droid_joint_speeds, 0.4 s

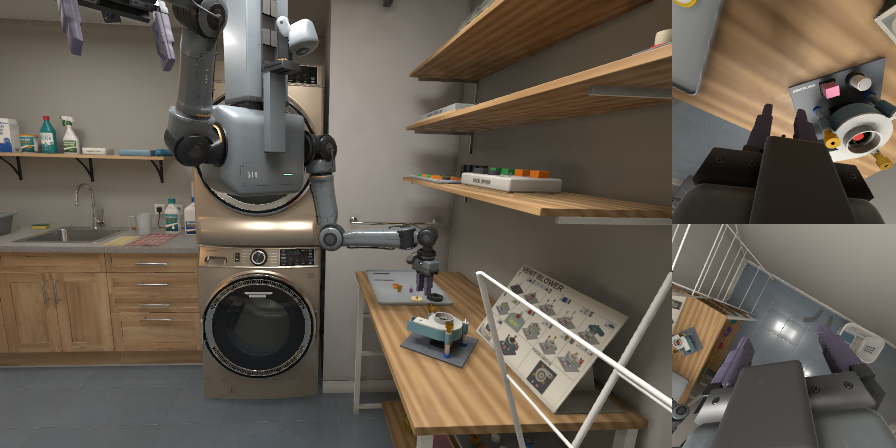R joints 152 -1 114 79 75 40 -165, 507 -500 1645, 43 0 -90, 0 -100 0, 94. L joints 5 1 37 95 -12 -100 48, 395 472 1029, 0 0 -100, 95 -31 1, 33. Torso joints 779. Base. Camera 1054 -633 1515, -71 68 -19, 69 72 3

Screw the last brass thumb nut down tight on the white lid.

[0.00, 0.00, 0.00, 0.00, 0.00, 0.00, 0.00, 0.00, -0.12, -0.06, 0.73, 0.05, -0.08, 0.11, -0.52, 0.65, 0.000, 0.000, 0.000, 0.000]
